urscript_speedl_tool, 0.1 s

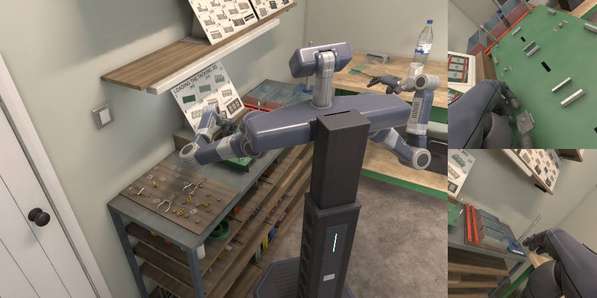R 644 727 1405, -22 88 43, -39 -48 78, 96, tips 15 -12 123, 21 106 124, 4 106 125, -13 107 122, -28 104 102. L -38 971 1500, 0 100 0, -58 0 -82, 25, tips 16 -19 107, 16 -74 108, 6 -43 72, -10 -40 62, -21 -39 57. Base. Camera 1038, -4 57 82, 100 7 0

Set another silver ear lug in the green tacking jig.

speedl(in_tool([0.000, 0.000, 0.000, 0.00, 0.00, 0.00]), a=5) # right
rq_move(0) # right
set_thumb([0.000, 0.000, 0.000]) # right
set_index([0.000, 0.000, 0.000]) # right
set_middle([0.000, 0.000, 0.000]) # right
set_ring([0.000, 0.000, 0.000]) # right
set_little([0.000, 0.000, 0.000]) # right
speedl(in_tool([0.000, 0.000, -0.040, 0.00, 0.00, 0.00]), a=5) # left
rq_move(189) # left
set_thumb([0.000, 0.000, 0.000]) # left
set_index([0.000, 0.000, 0.000]) # left
set_middle([0.000, 0.000, 0.000]) # left
set_ring([-0.005, 0.001, 0.011]) # left
set_little([-0.004, 0.000, 0.011]) # left
set_base([0.000, 0.000, 0.00])
